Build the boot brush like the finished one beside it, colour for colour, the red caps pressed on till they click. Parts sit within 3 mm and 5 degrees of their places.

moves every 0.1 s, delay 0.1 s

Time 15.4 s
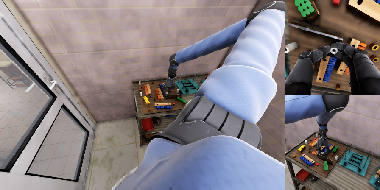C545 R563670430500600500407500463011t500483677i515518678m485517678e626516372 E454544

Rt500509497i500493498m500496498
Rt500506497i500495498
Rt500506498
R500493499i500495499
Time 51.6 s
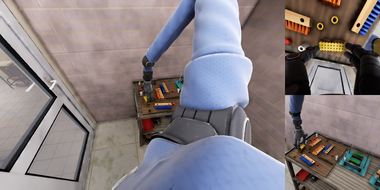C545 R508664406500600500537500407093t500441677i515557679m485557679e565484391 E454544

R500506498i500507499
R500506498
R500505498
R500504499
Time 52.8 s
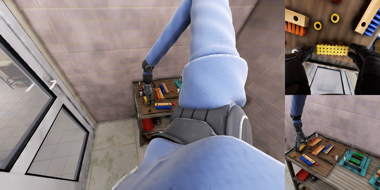C545 R508671406500600500537500407106t500435677i515564678m485563678e563490394 E454544

R500499499
R500499499
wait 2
Rt500506500i500496500m500497500
Rt500507500i500495500m500496500
Rt500506500i500495500m500496500
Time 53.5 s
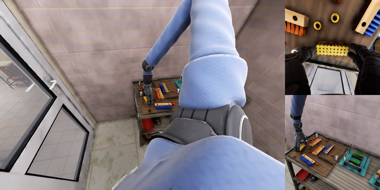C545 R508671406500600500537500407102t500438677i515562678m485562678e563490394 E454544

Rt500502500i500495500m500496500
Ri500495500m500496500
Rt500501500i500495500m500496500
Rt500497500i500501500m500495500
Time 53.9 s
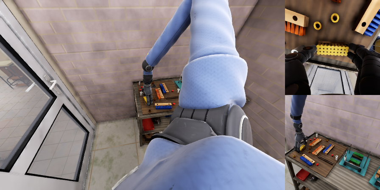C545 R508671406500600500537500407094t500441677i515557678m485558678e563490394 E454544

Ri500501500m500500499
Rt500504500i500496500m500498500
Rt500510500i500492500m500494500
Rt500515500i500489500m500490500
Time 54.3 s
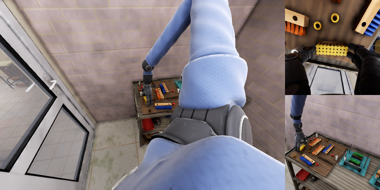C545 R508671406499600500537501407094t500440677i515556678m485556678e563490394 E454544

Ri500490500
R500497499i500489500m500490500
R500489499t500513499
R504481500500501500500
R518477508501505500500
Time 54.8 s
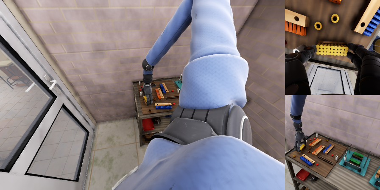C545 R508668406499600500537501407091t500442677i515555678m485555678e564489393 E454544

R535477517500509500500e535488483
R548478524500514500500e541489480
R553480527500518500500e542492479
R555481529500520500500e539494479
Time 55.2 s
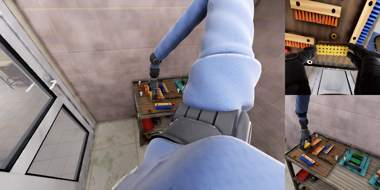C545 R524659414499600501522501402091t500442677i515555678m485555678e578483386 E454544

R556480529500522499500e534494480
R555480528500524499500e529496482
R556480529500526499500e527497483
R557480530500527499500e524499485
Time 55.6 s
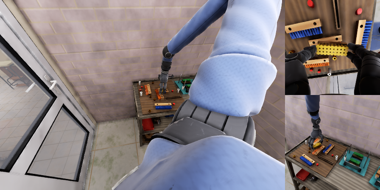C545 R550651429498600500483500402091t500442677i515555678m485555678e597478374 E454544

R556481529501527499500e521501487
R555481529501528499500
R555480529500528499500
R556479529500528499500
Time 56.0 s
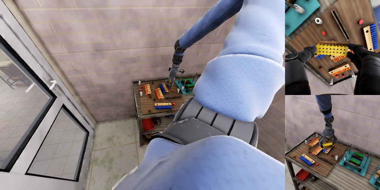C545 R574643443498600501444500417091t500442677i515555678m485555678e606478367 E454544

R556481529500528499500
R557483529500527499500e512512500
R556486529500526499500
R557490530501524498500
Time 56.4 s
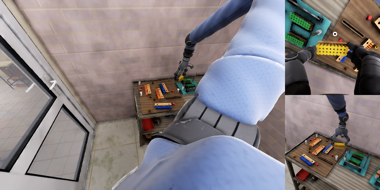C545 R595637454498600500419499441091t500442677i515555678m485555678e611480364 E454544

R557497530501523499500
R555510528500520499500
R549523525500516499500
R537539518501511499500
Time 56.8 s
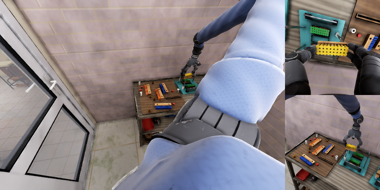C545 R622640468499600500404499473091t500442677i515555678m485555678e617494370 E454544

R525550512501507499500
R517549507501504499500e504549521
R513540505501503499500
R508526503
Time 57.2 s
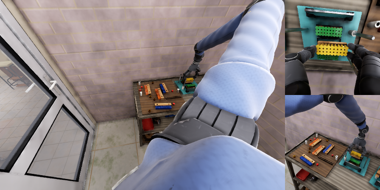C545 R630658473499600500402499481091t500442677i515555678m485555678e619508375 E454544

R504516500501501499500
R501505499
hold
R499498499
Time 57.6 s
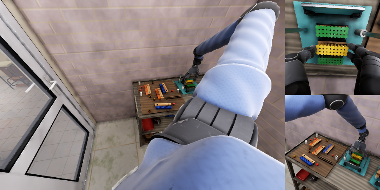C545 R632665474500600500402500482091t500442677i515555678m485555678e620515377 E454544

hold
hold
hold
hold
hold
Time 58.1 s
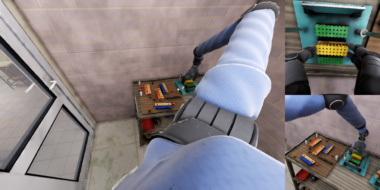C545 R632665474500600500402500482091t500442677i515555678m485555678e620516377 E454544

hold
R499497498
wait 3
R501499498500499500500
R502501499
R502502499501499500500
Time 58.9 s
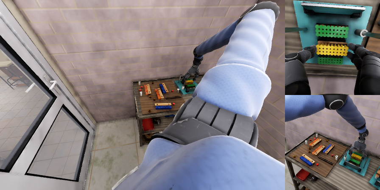C545 R632665474500600500402500481091t500442677i515555678m485555678e620515377 E454544

R501502498
R500502498
R499504498
R499505498
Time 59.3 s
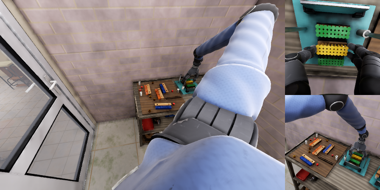C545 R633667474500600501402500481091t500442677i515555678m485555678e620517377 E454544

R500504498
R500502498
hold
hold
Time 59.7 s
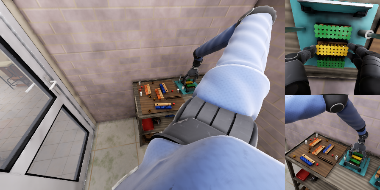C545 R633669474500600501402500481091t500442677i515555678m485555678e621519378 E454544

Rt500506500i500495500m500495500
R499498499t500501500i500499500m500500501
Rt500499500i500502500m500502500
R500496498500500500500t500498500i500503500m500503500
R500489498t500497500i500504500m500504500
R497479498t500494500i500507500m500506500
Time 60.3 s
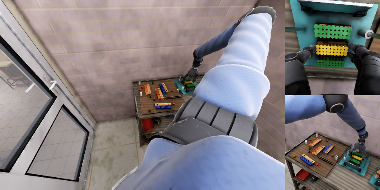C545 R633669474499600501402500481096t500439677i515557678m485557678e620518378 E454544

R486468499500499500500t500496500
R472461500500497500500i500504500
R456461500500495500500
R445464500500493500500e481479505
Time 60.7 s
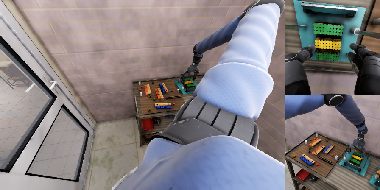C545 R624656474500600501402500478105t500435677i515563678m485562679e617507375 E454544

R440466501500492500500e478480507
R440468501500491500500e477482508
R439474501500490501500
R437483501499489501500
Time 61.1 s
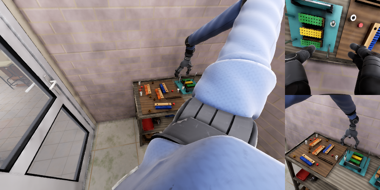C545 R599642475500600502406501466105t500435677i515563678m485563678e609495376 E454544

R437497501499488500500
R435509501500488500500
R435513501500488501500e469509523
R434512500500487501500e465507523
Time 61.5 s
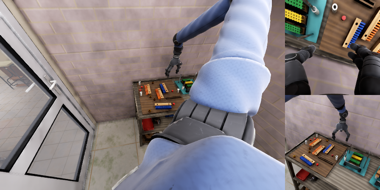C545 R575642476501600501412501452105t500435677i515563678m485563678e600495382 E454544

R434511500501487501500e463508523
R434512501501487501500
R435512501501487501500
R436512501500488501500
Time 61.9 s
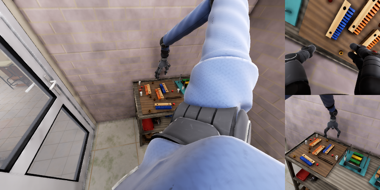C545 R543649476501600501424501435105t500435677i515563678m485563678e579496393 E454544

R435512501500488501500
R434512502501489501500
R435512502501490501500
R438511501501491501500
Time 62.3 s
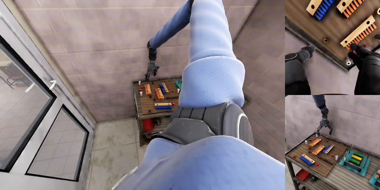C545 R519655477501600501435501424105t500435677i515563678m485563678e564499398 E454544

R447509501501493501500
R457506501500495501500
R472503500
R484501499501499501500
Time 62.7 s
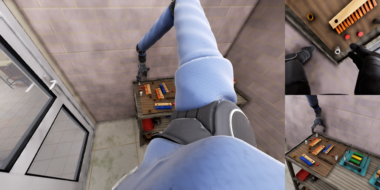C545 R495660477500600501444501417105t500435677i515563678m485563678e546503402 E454544

R492499499
hold
hold
hold
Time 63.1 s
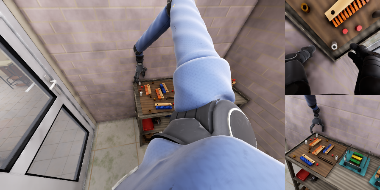C545 R491661478500600501445501417105t500435677i515563678m485563678e543503403 E454544

hold
hold
R501498499
R502498499
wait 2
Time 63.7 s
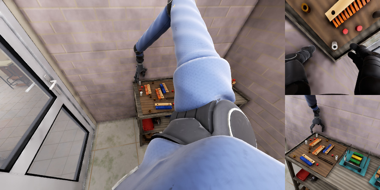C545 R491661478500600501445501417105t500435677i515563678m485563678e543503403 E454544

hold
R499500498t500511500i500492500m500493500
R498501498499500500500t500515500i500489500m500489500
R497503497t500513500i500489500m500489500
R497505497t500506500i500488500m500489500
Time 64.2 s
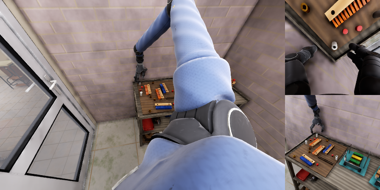C545 R491662478500600501445500417092t500443677i515558678m485558678e543504403 E454544

R498507497t500502500i500488500m500488500
R499508498t500502500i500488500m500488500
R500508498t500510500i500488500m500488500
R500507498t500512500i500488500m500488500
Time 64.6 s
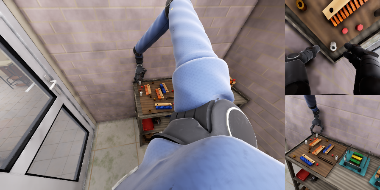C545 R490665477500600500445500417072t500449677i515544678m485544679e541506404 E454544

R500505498t500512500i500488500m500487500
R500504499t500512500i500487500m500487500
R500503499t500512500i500494500m500494500
R500503499t500512500i500494500m500494500
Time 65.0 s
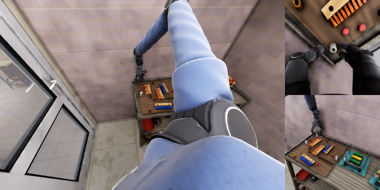C545 R490669477500600500445500417041t500465677i515528678m485528679e540509405 E454544

R500502498t500502499i500497499m500497499
R500501498t500504498i500493498m500492498
Rt500502499i500498499m500498499
Rt500507499i500497499m500496499
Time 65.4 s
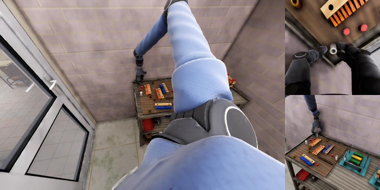C545 R490671477500600500445500417028t500472676i515523677m485522677e540510405 E454544

Rt500510498i500495499m500495499
Rt500510497i500494498m500494498
Rt500501501i500498501m500499501
Rt500499503i500499502m500499502
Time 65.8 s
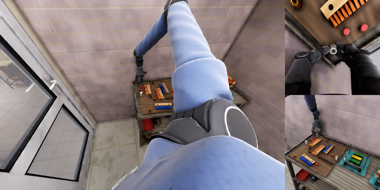C545 R490671477500600500445500417015t500481674i515519676m485518676e540510405 E454544

Rt500494503m500504502
Ri500497501
Ri500495500
Ri500495500
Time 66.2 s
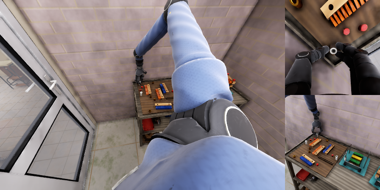C545 R490671477500600500445500417019t500477677i515518678m485520678e540510405 E454544

Ri500495500
Ri500495500
Ri500495500
Ri500494500
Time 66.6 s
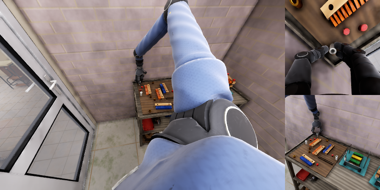C545 R490671477500600500445500417018t500476677i515513678m485522678e540510405 E454544

Rt500503499i500498499m500497499
Rt500507498i500496498m500494498
Rt500505500i500498500m500495500
Rt500499500i500501500m500496500
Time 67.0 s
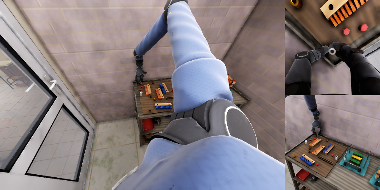C545 R490671477500600500445500417013t500478676i515508678m485520678e540510405 E454544

Rt500499500i500501500m500501500
R500498499t500504498i500498498m500498498
Rt500509497i500494498m500496498
Rt500509497i500494498m500494498
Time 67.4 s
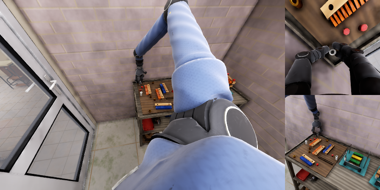C545 R490671477500600500445500417010t500480676i515507677m485518677e540510405 E454544

hold
Rt500506498m500492498
R500496498m500491497e495503501
R500489498e497498499
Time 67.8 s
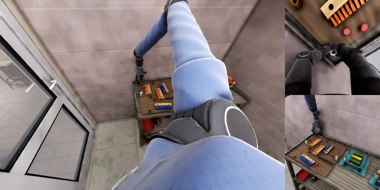C545 R490671477500600500445500417005t500483675i515503676m485518677e540510405 E454544

R504481499e502494498
R521477499500499500500e515491496
R540477500e528490494
R555479500e536491493
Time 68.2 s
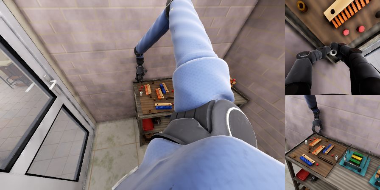C545 R493665477500600501445500416005t500483675i515503676m485518677e544505403 E454544

R561481501500499500500e539492492
R564482501e539494491
R563482501500499500500e536494490
R563481501
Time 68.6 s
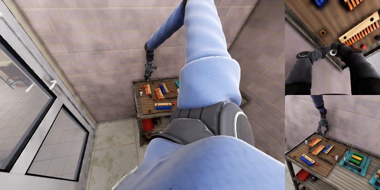C545 R518657479499600501446500416005t500483675i515503676m485518677e562499399 E454544

R563481501500499499500
R564481501500498499500
R564481501
R563482502499499499500
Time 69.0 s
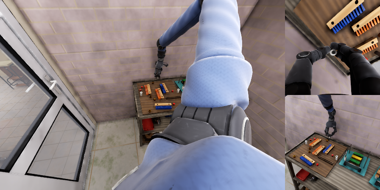C545 R545650480498600501448500415005t500483675i515503676m485518677e578494392 E454544

R563482502499499499500
R564481502500498499500
R563481501
R563481502500499499500e513500493
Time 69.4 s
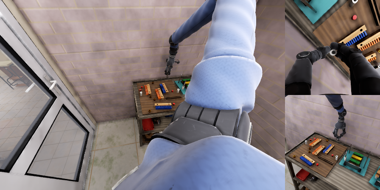C545 R576642482498600500450500413005t500483675i515503676m485518677e592491384 E454544

R560482501e510503496
R551484501500499499500e508504498
R541488500e506506500
R529492499
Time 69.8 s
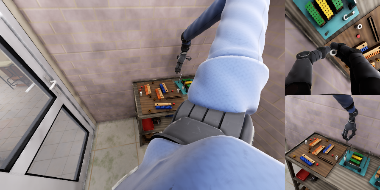C545 R600635483498600500451499413005t500483675i515503676m485518677e597489380 E454544

R517495499
R507497499
hold
hold
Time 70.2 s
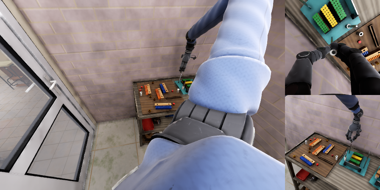C545 R606634483499600500451500413005t500483675i515503676m485518677e598490380 E454544

hold
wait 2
Ri500500501m500490496
hold
hold
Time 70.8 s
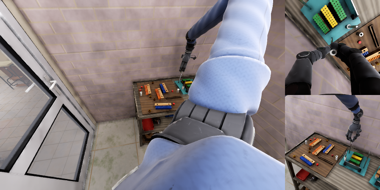C545 R606634483499600500451500413005t500483675i515503676m485518677e598490380 E454544

hold
hold
R499498498
hold
hold
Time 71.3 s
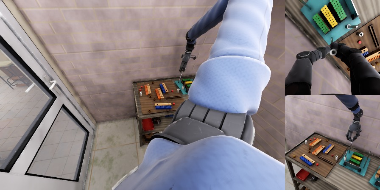C545 R606634483499600500451500413005t500482675i515503677m485518677e598490380 E454544

Ri500499499m500490497
hold
hold
R504501499499500502500
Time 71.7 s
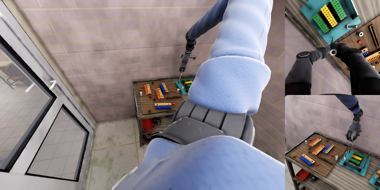C545 R606634483499600500451500413005t500482675i515502676m485517677e598489380 E454544

R507504499497500504500
R506506499
R502507499
R500507498
